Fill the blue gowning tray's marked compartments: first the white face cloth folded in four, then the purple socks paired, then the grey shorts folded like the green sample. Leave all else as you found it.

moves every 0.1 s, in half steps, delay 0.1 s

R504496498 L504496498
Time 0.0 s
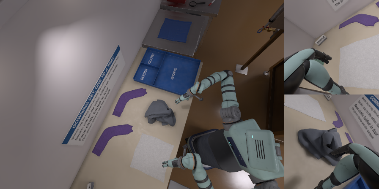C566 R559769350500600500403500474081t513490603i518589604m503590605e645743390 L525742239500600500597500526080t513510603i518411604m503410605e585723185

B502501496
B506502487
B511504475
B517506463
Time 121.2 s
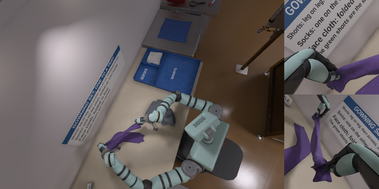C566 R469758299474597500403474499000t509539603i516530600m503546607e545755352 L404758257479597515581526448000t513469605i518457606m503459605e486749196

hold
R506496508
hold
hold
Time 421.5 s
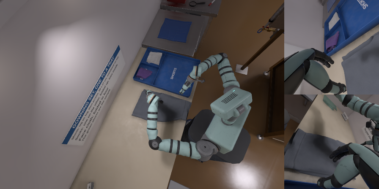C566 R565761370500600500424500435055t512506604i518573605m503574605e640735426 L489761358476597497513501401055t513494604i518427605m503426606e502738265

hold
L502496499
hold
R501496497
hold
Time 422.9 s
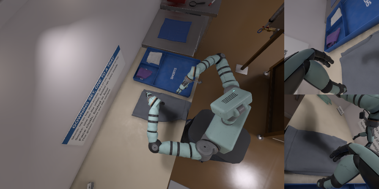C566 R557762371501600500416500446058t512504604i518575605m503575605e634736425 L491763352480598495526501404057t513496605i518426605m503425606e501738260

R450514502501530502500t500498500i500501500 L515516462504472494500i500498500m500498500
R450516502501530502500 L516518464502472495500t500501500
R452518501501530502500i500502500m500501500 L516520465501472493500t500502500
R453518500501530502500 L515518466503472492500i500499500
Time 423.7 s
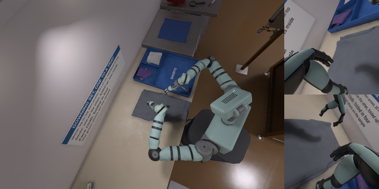C566 R535772372500600500401500489065t512501604i518578605m503578605e616738421 L497773338491599494565502424064t513499605i518422605m503423606e501738250

R462522499501530502500 L513522476503472492500
R461524497501530502500 L513522476505472496500
R460524495501530502500 L513522476505470497500
R462526494501530502500 L513522476505470496500
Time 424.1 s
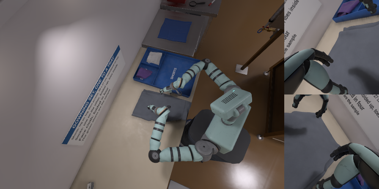C566 R526778372500600500401500512065t512501604i518578605m503578605e607740416 L500779333496600496580501440065t513500605i518422605m503422606e501739247

R463528493501530502500 L512522479503472496500
R471530494501530502500 L512526483503472496500
R479534497500528500500 L510530488505472497500
R490538498500518500500 L506534495504482498500
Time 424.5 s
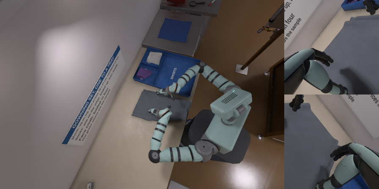C566 R519785371500600500406500534065t512501604i518578605m503578605e599743411 L502785329499600500591500459065t513500605i518422605m503422606e501740248

R499538498501508502500 L504536498500492500500
R502534499501504502500 L502532499500496500500
R502526499 L502526499
R502514499 L502514499
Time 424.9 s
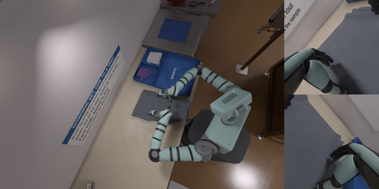C566 R518793371500600500408500538065t512501604i518578605m503578605e598748409 L502793329500600500593500463065t513500605i518422605m503422606e501745248

hold
hold
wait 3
R503496501 L503498501
L505496502
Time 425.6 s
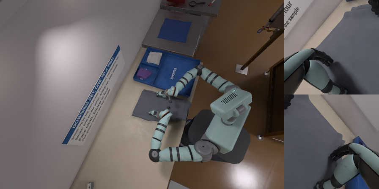C566 R518794371500600500407500538065t512501604i518578605m503578605e599748410 L502794329500600500593500463065t513500605i518422605m503422606e501745248

L504496500
hold
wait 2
R504500500 L502500499
R504502500
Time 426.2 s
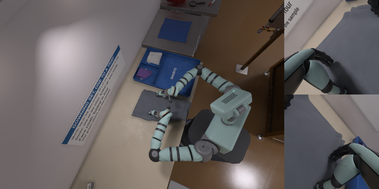C566 R518794371500600500407500538065t512501604i518578605m503578605e599749410 L502794329500600500593500463065t513500605i518422605m503422606e501745249

R502502499 L503500501
R502502499 L503500501
R502502499 L502502499
L502502499
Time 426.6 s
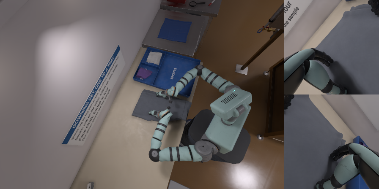C566 R519795371500600500407500538065t512501604i518578605m503578605e599749410 L502795329500600500593500463065t513500605i518422605m503422606e502746249

R502500499 L503502501
R503500501 L504502500
R503500501 L504502498
R502500499 L502500499
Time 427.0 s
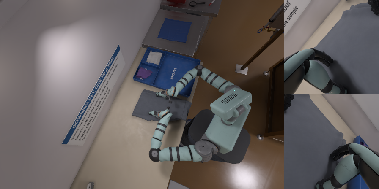C566 R519796371500600500407500538065t512501604i518578605m503578605e599750410 L502796329500600500593500463065t513500605i518422605m503422606e502747249

R502500499
R502500499 L503500501
R504500498 L503502501
R504500498
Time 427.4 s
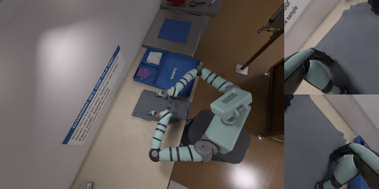C566 R518797371500600500407500538065t512501604i518578605m503578605e599750409 L502797329500600500593500463065t513500605i518422605m503421606e502747249

R503500501 L502500499
L502502499
R502500499
Li500499500
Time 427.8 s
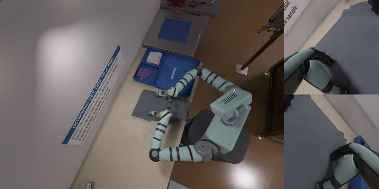C566 R519797371500600500407500538066t512501604i518578605m503579605e599751409 L502797329500600500593500463065t513500605i518422605m503422605e502747249

Rt501499500 Lm501500500
Rm501500500
Li499499500
Rt500503500i500497500m500498500 Lt500498500i499501500m500502500
Rt500506500i500494500m500495500 Lt500495500i500504500m500505500
R502502499m500495500 L502502499
Rt500506500i500494500m500495500 L504504498t500495500i500504500m500505500
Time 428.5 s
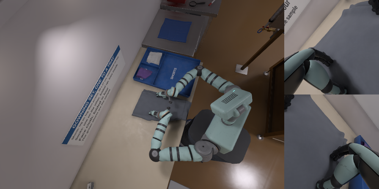C566 R519797371500600500407500538059t512503604i518574605m503575605e599751409 L502797329499600500593501463061t513498604i518424605m503424605e502747249

Rt500506500i500494500m500495500 Lt500495500i500505500m500505500
R501502502t500506500i500494500m500495500 Lt500495500m500505500
R501504502t500506500i500494500m500495500 Lt500495500i500505500m500505500
Ri500494500m500495500 L502504499t500495500i500505500m500505500
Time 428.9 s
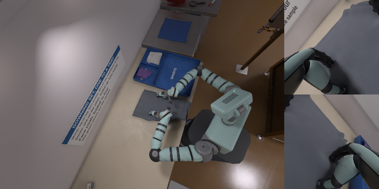C566 R519797371500600500407500538051t512506604i518569605m504570605e599751409 L502797329499600500593501463054t513495604i518428605m503428605e502747249

Rt500506500m500495500 Lt500495500i500505500m500505500
Ri500495500m500495500 Lt500494500i500505500m500505500
Rt501506500i500495500m500495500 L500506500i500505500m500505500
Ri500495500 Lt500495500i500505500
